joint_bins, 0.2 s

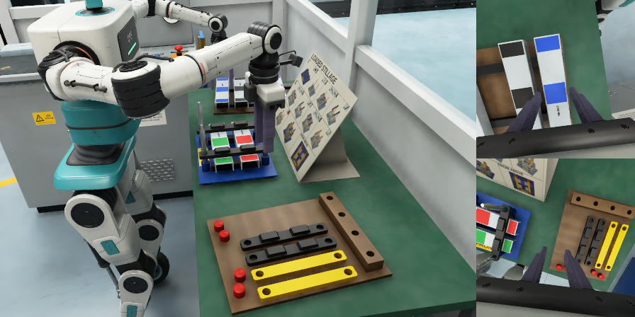R joints 103 47 -95 91 -81 94 26, 500 -260 1037, 0 0 -100, 32 -95 0, 41. L joints 80 86 -93 104 86 -78 -71, 374 471 889, -1 0 -100, -100 0 1, 68. Torso joints 399. Base. Camera 440 -1099 1539, -1 84 -55, 100 -2 -4

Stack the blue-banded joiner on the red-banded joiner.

128 128 128 128 128 128 128 82 122 126 125 125 126 136 128 135 128 128 128 128
